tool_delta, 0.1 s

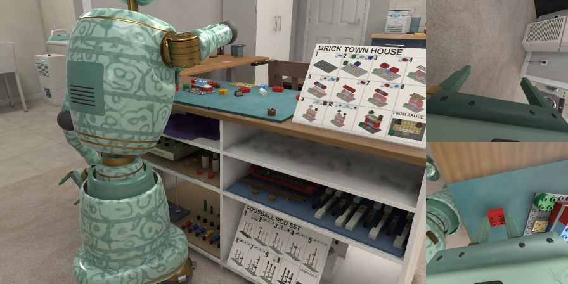R -188 320 1575, 0 100 -1, 56 0 83, 30. L -695 786 1391, -77 64 -4, -62 -72 32, 110. Base. Camera 1148, 0 36 93, 100 1 0

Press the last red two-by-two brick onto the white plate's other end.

R476523476500500506471 L500500500 B500500500
